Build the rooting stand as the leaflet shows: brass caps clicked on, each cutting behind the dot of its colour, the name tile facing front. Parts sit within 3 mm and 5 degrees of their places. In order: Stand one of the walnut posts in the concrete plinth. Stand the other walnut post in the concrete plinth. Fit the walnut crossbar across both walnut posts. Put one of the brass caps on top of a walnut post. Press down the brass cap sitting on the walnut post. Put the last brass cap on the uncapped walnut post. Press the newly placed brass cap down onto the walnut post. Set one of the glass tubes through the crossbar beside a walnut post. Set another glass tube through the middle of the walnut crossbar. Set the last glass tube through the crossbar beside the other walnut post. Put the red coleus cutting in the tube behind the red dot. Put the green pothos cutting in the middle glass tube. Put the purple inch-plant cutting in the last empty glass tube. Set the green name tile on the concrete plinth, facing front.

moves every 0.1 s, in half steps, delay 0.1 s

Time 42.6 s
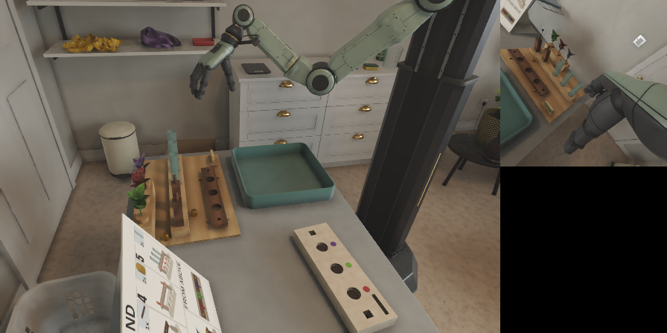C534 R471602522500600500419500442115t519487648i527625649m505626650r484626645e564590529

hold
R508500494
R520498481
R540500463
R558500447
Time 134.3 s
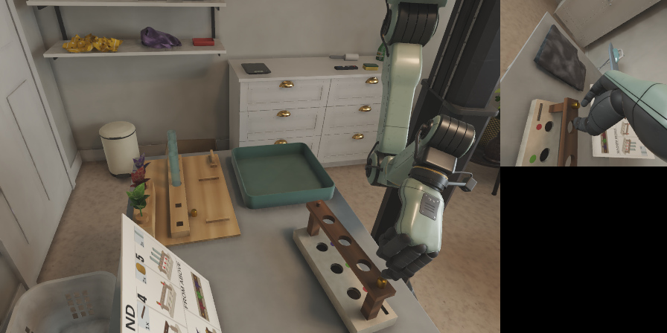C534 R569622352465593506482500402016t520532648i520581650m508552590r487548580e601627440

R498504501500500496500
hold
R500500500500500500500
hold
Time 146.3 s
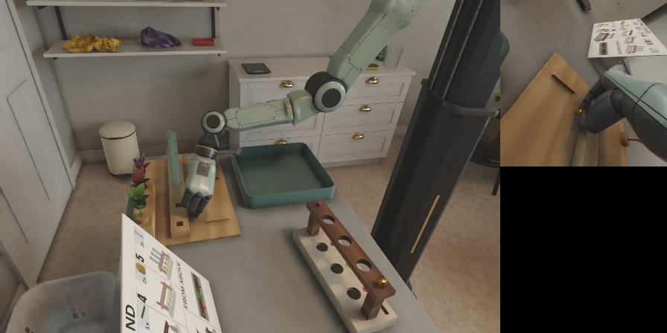C534 R462659427466594497507500400004t519538648i521570650m508552587r487549577e556583475

Rt501504499i500497499m500500496r500500497
Rm500500496r500500497
Rm500500496r500500497
Rm500500496r500501497
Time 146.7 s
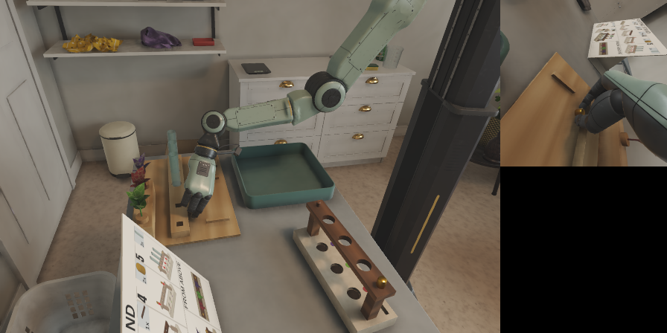C534 R462659427466594497507500400004t519538648i521570650m508552583r487548573e556583475

R500498500
R500480500m500501498r500501498
R502462499500502500500t501505499i501495499r500501498
R513446496500506500500
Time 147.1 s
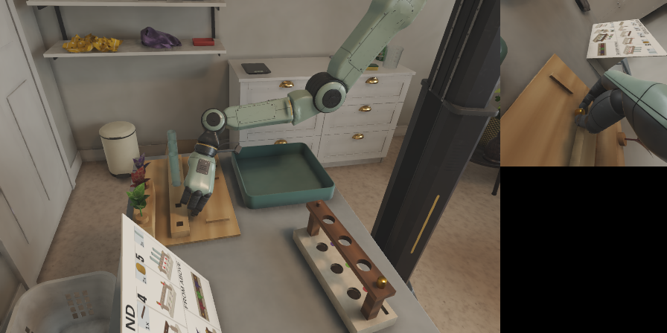C534 R462655427466594498506500400005t519538648i521571650m508553579r487550571e558584476

R527440491500512500500t501507498i501493498m500500499
R541444489500518500500t502508498i501492498m500500498r500501498
R554450487499520498500t502510498i501491497m500501497
R564454484499520498500t502511497i502489496
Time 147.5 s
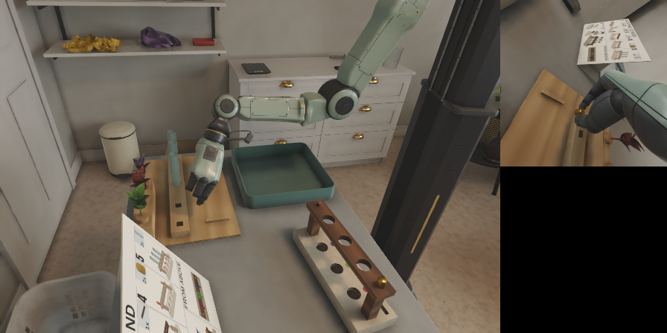C534 R471642425466594501494499400004t520538648i521570650m508553578r487551569e571590476

R573456480500524500500t502512497
R582460477500528500500m500500499r500501499
R589462476499530498500
R590464475499530498500
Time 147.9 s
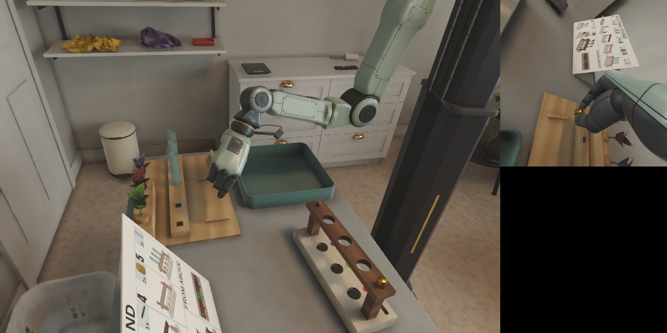C534 R489633420467594508473499404004t520538648i522570650m508554576r487552568e589596478

R590466475500530500500
R591470477500528500500
R593472476499526498500
R595474476499526498500
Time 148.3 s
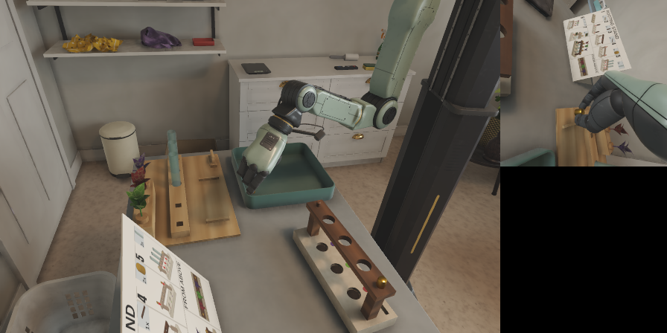C534 R509626415470594515453498412004t520538648i522570650m508554576r487552567e604598482

R595478476500522500500
R593482476500516500500
R595484476501508497500
R593490476501502497500
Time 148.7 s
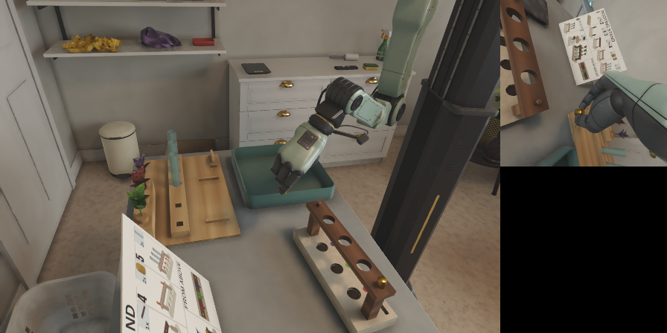C534 R531621409471594518442498419004t520538648i522570650m508554576r487552567e611598488

R585498478
R573506482
R546514489
R522516494
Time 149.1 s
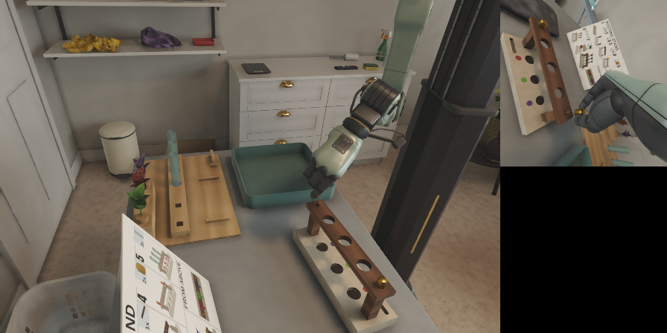C534 R547622405471594519442498419004t520538648i522570650m508554576r487552567e613598493

R507510496t502511497i501490497
Rt502507498i501494498
Rt501505499i500497499m500500501r500499501
hold
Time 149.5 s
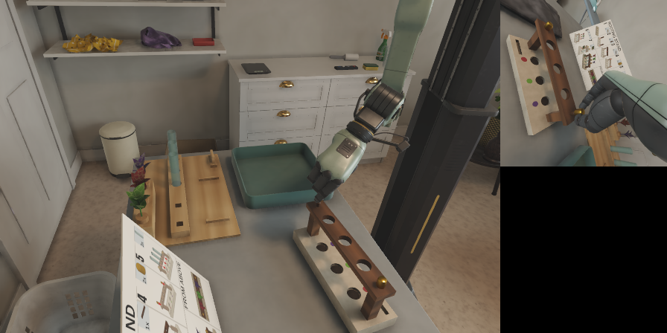C534 R547623405472594518442499419005t520538648i522571650m508554576r487552568e613598494

Rm500499502r500499502
Ri501495499
hold
hold
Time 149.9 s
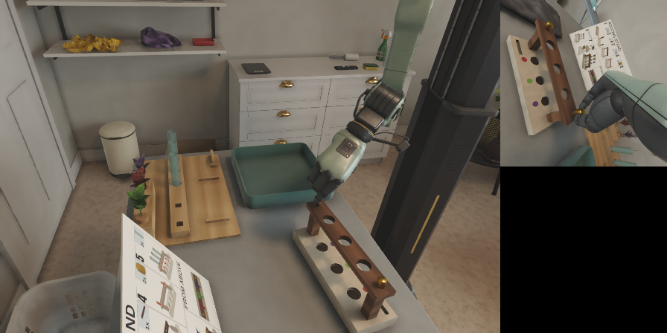C534 R547623405472594518442499419004t520538648i522571650m508553578r487551569e613598494

R500506500
R500512500
R498514501
R498510501
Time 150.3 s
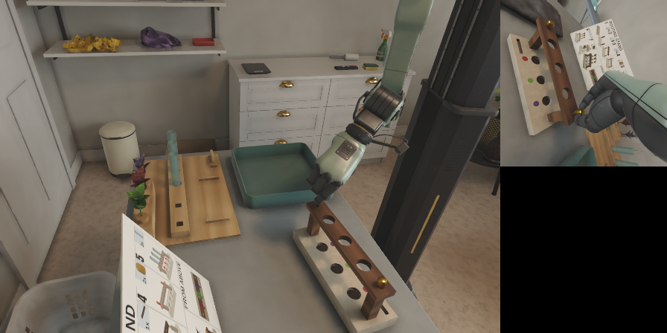C534 R547626405472594519442499419005t520538648i522571650m508553578r487551569e614598494

R500506500
hold
hold
hold
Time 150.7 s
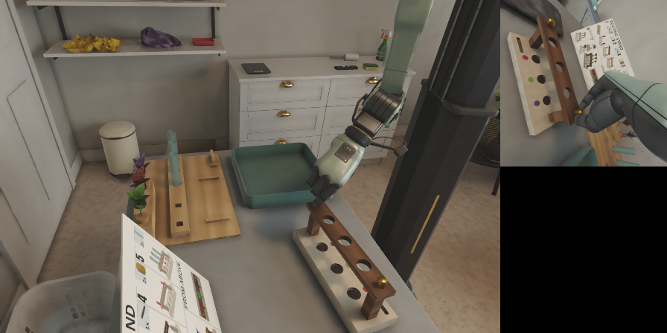C534 R547626405472594518442499419005t520538648i522571650m508553578r487551569e614598495

R500506500
R500510500
R500512500
R500510500
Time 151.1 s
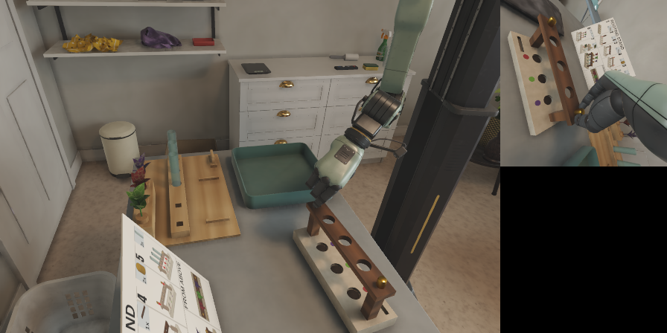C534 R547628405472594519442499419004t520538648i522571650m508553578r487551569e614598495

hold
Rt501506498i500494498
Rt502507498i501492498r500500499
Rt502508498i501491498m500501499
Rt502510497i501490497
Rt502511497i501489496m500501498r500501499
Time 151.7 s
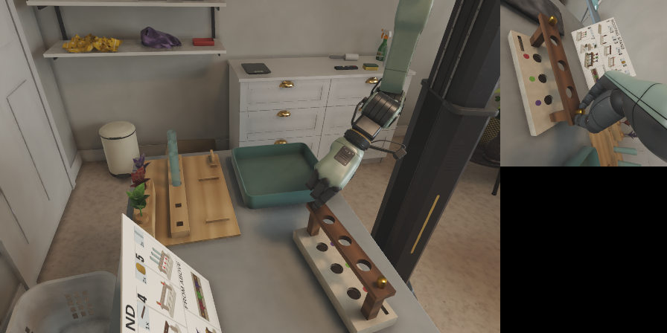C534 R547628405472594518442499419004t520539648i521570650m508554577r487551568e614598495

Rt502512497i502489496
hold
Rt501509498i501492498
Rt500503499i500497499
Rt500499500i500501500
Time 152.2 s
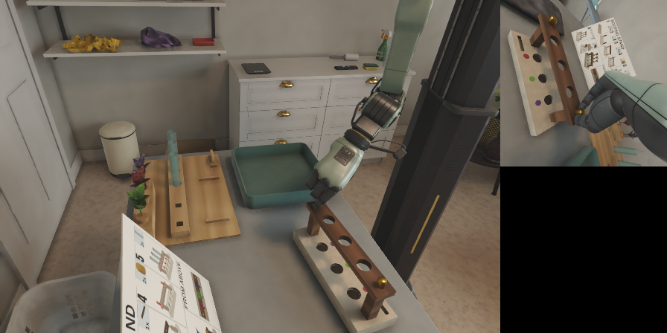C534 R547628405472594518442499419005t519539648i521570650m509554576r487552568e614598495

hold
Rt501499500i500501500
Ri500501500
Rt500497500i499503500
Rt500493500i499510500m500498503r500498504
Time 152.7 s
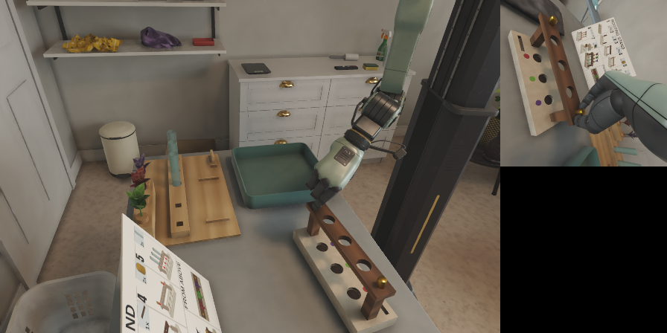C534 R547628405472594518442499419008t520536648i521572650m509554576r487552568e614598495

Ri499511500m500499505r500497507
Ri499511499m499499510r500497508
Rt500497501i499507500r500499507
Ri499501500r500500505
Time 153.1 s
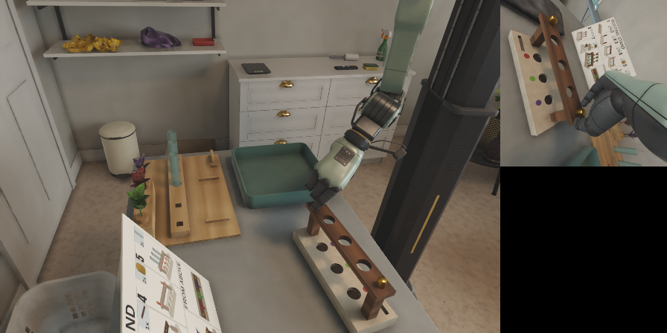C534 R547629405472594518442499419018t519531648i520583649m508553583r487549575e614598495

Rt500498501i500497501m500500503r500500503
Rt500501500i500495500m500500503
Rt500503499r500500501
Rm500500502
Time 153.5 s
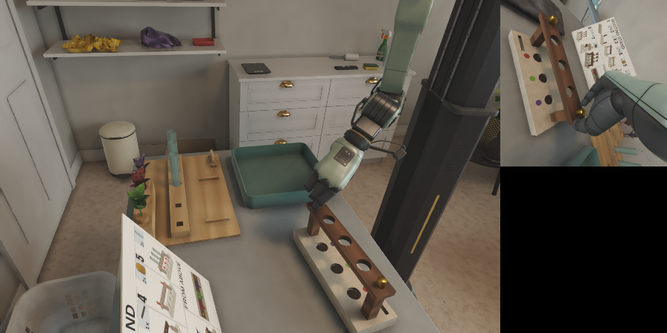C534 R547629405472594518442499419019t519529649i520582650m508552588r487549579e614598495

R500498500i500499500
R500490500m500500501
R500478500t500502500i500497500
R502470504t501505499i501493499m500500498r500500498
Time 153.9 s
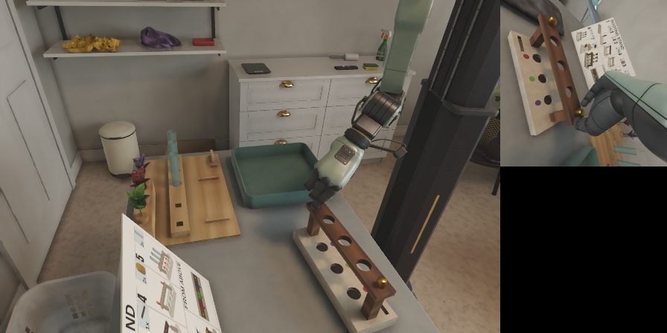C534 R547625405472594518442499419015t519532648i520580650m508552589r487549580e614598495

R506470508t500499500i500499500m500500501r500499500
R512480516t500499500i500502500
R517494525r500500501
R513504522t500499501
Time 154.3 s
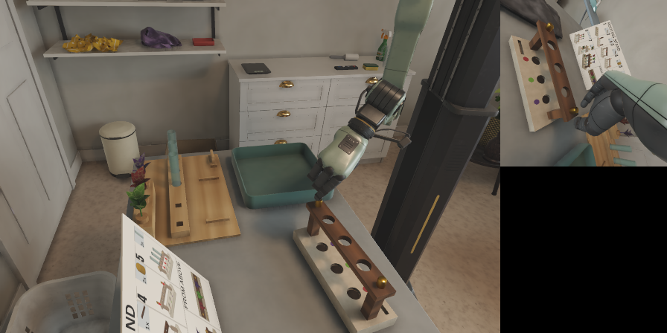C534 R550622409472594518442499419015t519532648i521580650m508552590r487548579e615598497

R508506512
R504506503
hold
hold
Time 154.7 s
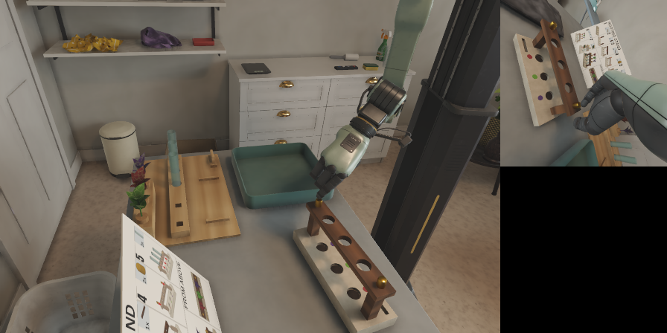C534 R551623410472594518442499419016t519532649i521580650m508552590r487548580e616597499

hold
hold
R500508500
R500516500
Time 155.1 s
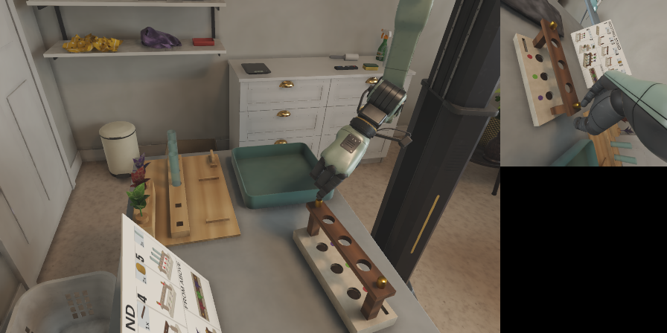C534 R551623410472594518442498419015t519532649i520580650m508552590r487548580e616597499

R501522502
R501530502
R500538504
R500542504i499503502
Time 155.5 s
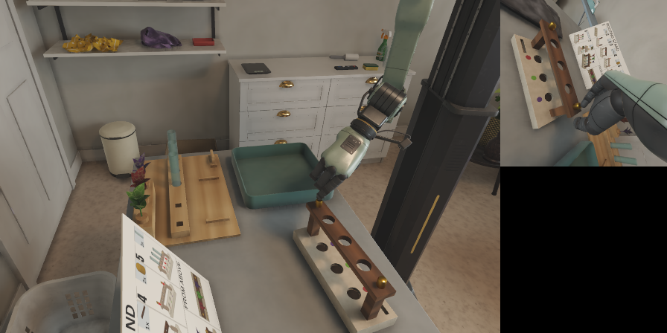C534 R550624409470594516442495419014t519532649i521578649m508552590r487548580e616597501

R503544505i499504502
Ri499505503
Ri499506503
Ri499506502
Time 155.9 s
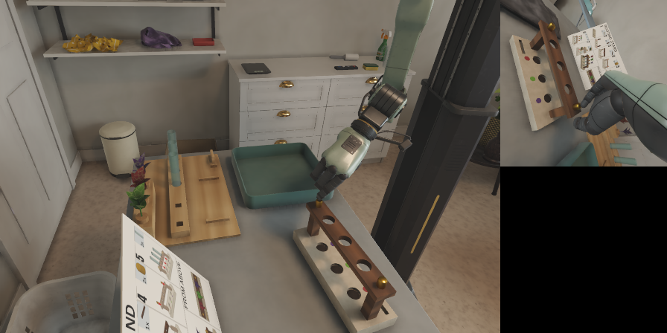C534 R551624409469594514442493419014t519532649i520578650m508552590r487548580e617597502

hold
R498542505i499506502
R498530505i499506502
R498514505
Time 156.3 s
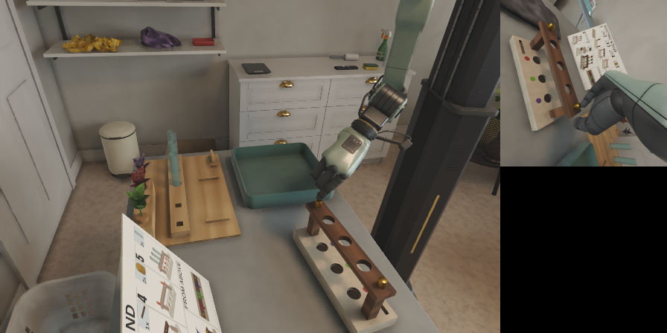C534 R551623409469594515442494419015t519532649i520580651m508552590r487548580e617597502

R497496504i499506501
R498478501
R500476500i500500499
Ri501496499
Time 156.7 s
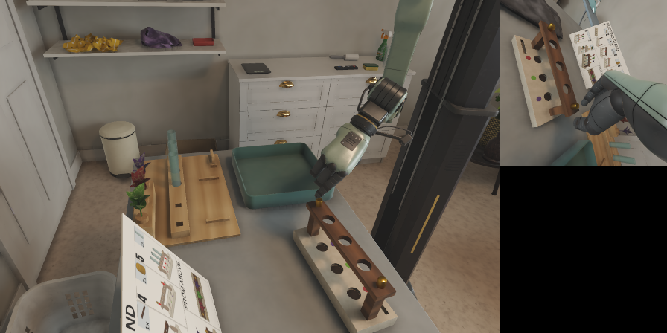C534 R551620410472594518442498419018t519532649i519585651m508552590r487548580e616597499

R501498502i501496499
hold
hold
hold
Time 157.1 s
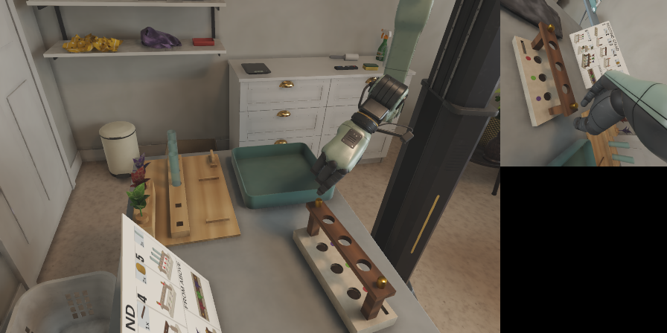C534 R551620410472594518442499419016t519532649i520581651m508552590r487548580e615597498

Rt500499500i500502500
Rt500490502i500512502m499501510
Rt500474502i503526502m498516539
Rt500466500i508534500m499550556
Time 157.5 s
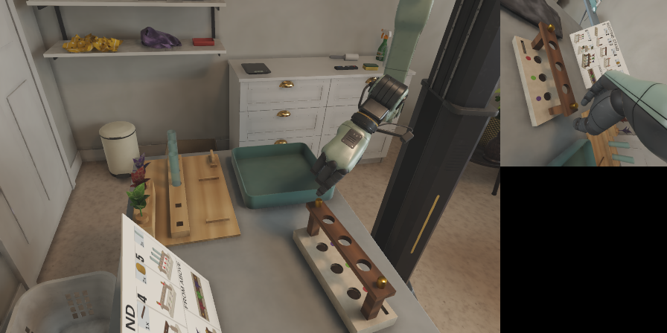C534 R551620410472594518442499419033t519522651i521594653m507553604r487548580e615597498

Rt500467497i507527498m499567547
Rt500478496i507517497m502550522
Ri504509497m502527502
Rm502513499
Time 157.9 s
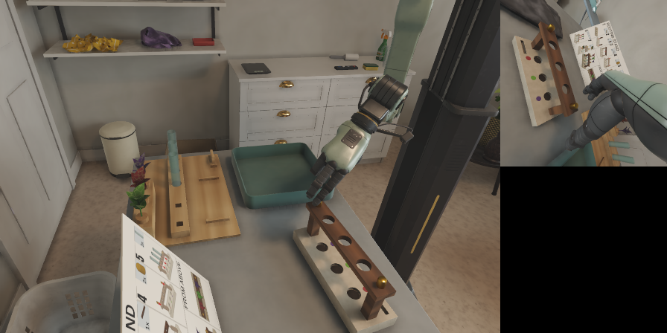C534 R551620410472594518442499419112t519488648i530620651m508619650r487548580e615597498

hold
hold
hold
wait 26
R483498506497504499500t500507501i500501499m500498500
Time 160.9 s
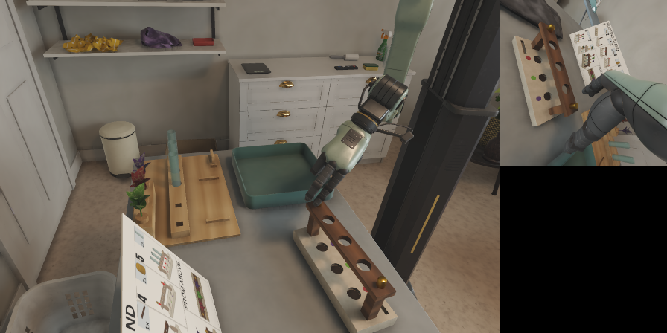C534 R551620410472594518442499419115t519487647i530620651m508626650r487548580e615597498

R465496515497508499500t500511501i500498499m500494500
R439496526496512497500t500513501i500495499m500491500
R417496534493516495500t500512500i500493498m500489500
R406494540492522493500t500511500i501492499m500489500
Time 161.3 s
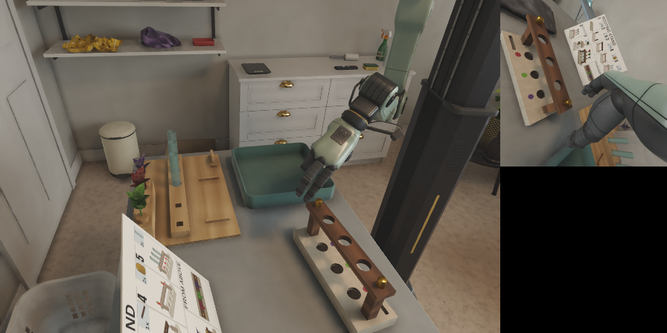C534 R541619414476595518436498423098t519499648i530615650m508619650r487548580e616598494

R404494541491524495500t500511500i501491500m500489500
R406496540491524495500t500508500i500490500m500489500
R407496541490526494500t500507500i500489500m500489500
R404496541490526494500i500495500m500495500
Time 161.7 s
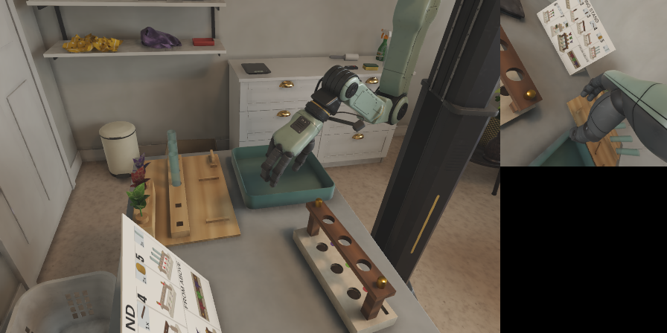C534 R520618424484598514423497436073t519512648i531603650m508605650r487548580e610598486

R404496541491526495500i500496500m500495500
R404496541493526495500t500502500m500499500
R406498540492526493500t500506500i500496500m500497500r500500498
R407498541490526494500t500499500i500499500m500499500r500500501
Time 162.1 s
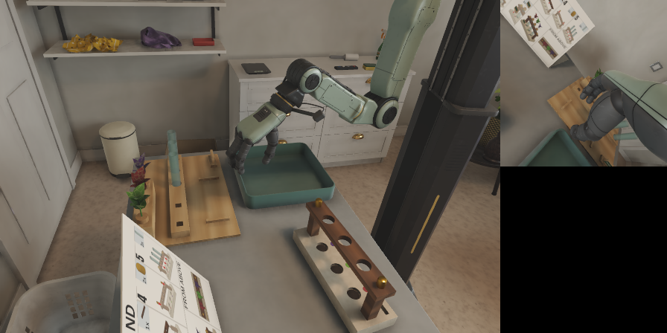C534 R497618434494599508411498455063t519516648i531598650m508599650r487549579e596597480

R407498541491526495500t500499500r500500501
R406500540492524497500i500501500r500500501
R406500540494520496500
R406502540494514496500
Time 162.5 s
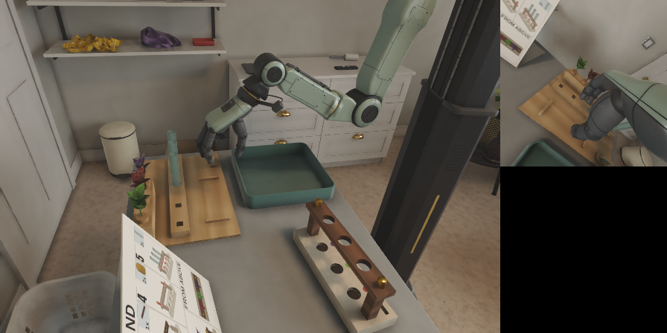C534 R479618442498600502405499470063t519515648i531597650m508598650r487549580e580594478

R406504540497510499500
R408506539498506501500
R409506538
R415510535
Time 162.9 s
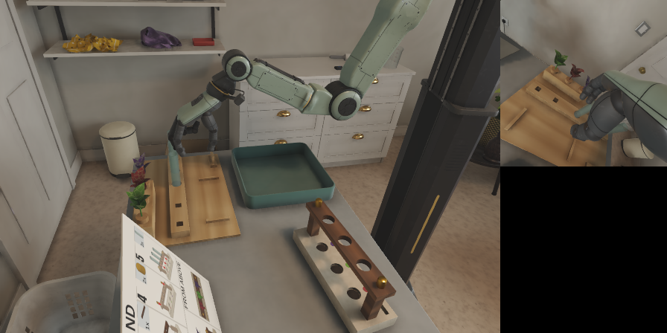C534 R455619452501600499403501476064t519515648i531597650m508598650r487549580e564587478

R426516530
R451520518
R475518508
R492510502
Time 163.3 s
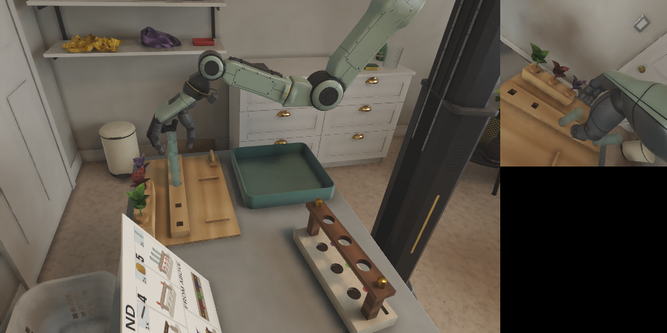C534 R444623458501600499403501476064t519515648i531597650m508598650r487549580e555582480

hold
hold
hold
hold
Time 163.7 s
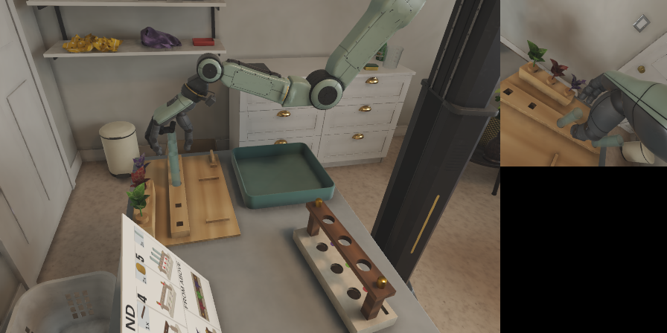C534 R444623458500600500403500476064t519515648i531597650m508598650r487549580e556583480

R500508500t500504500i500497500m500497500
R499518498t500505500i500495500m500495500
R499528498t500505500i500495500m500495500
R500532500t500504500i500495500m500495500
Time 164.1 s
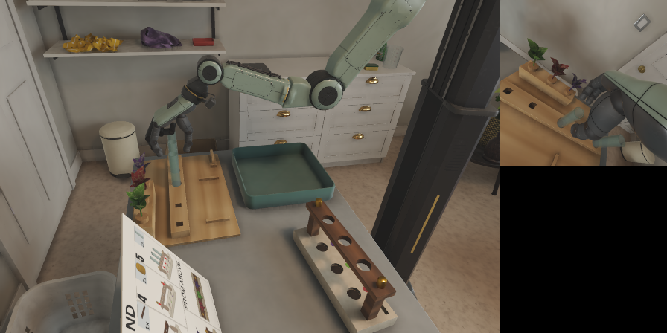C534 R443627457500600500403500476055t519519648i531593650m508594650r487549580e556583480

R500526500501500502500t500504500i500495500m500495500
R500514500i500495500m500495500
R502506499t500503500i500495500m500495500
Rt500503500i500495500m500495500
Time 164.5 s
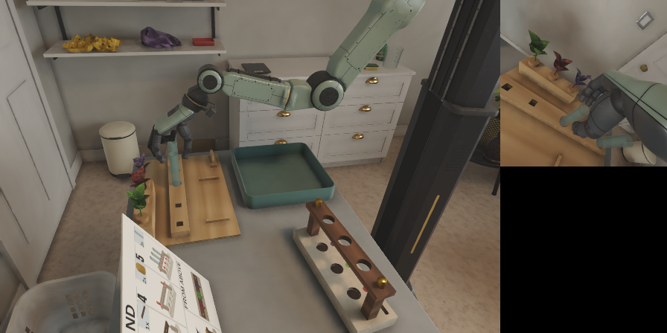C534 R443631457499600500403499476046t520523648i531587650m508588650r487549580e557583480

R500500500t500504500i500495500m500495500
Rt500504500i500495500m500495500
Rt500504500i500495500m500495500
Rt500504500i500495500m500495500
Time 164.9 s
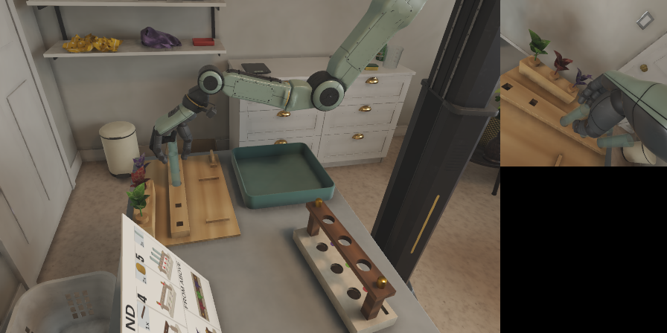C534 R443631457499600500403499476035t520527649i531581650m508582650r487549580e557583480

Rt500504500i500495500m500495500
Rt500504500i500495500m500495500
Rt500504500i500495500m500495500
Rt500504500i500495500m500495500
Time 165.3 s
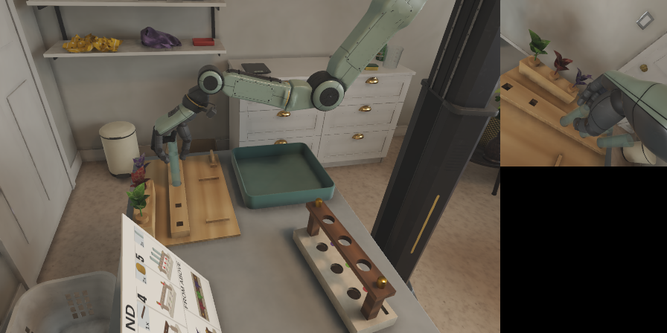C534 R443631457499600500403499476026t520531649i531576650m508577650r487549580e557583480

Rt499500500i500499500m500498500
Rt500510497i499496498m500496498r500500499
R500498500t502521494i498491497m499492496r500500496
R500488500t503529490i498487495m499488494
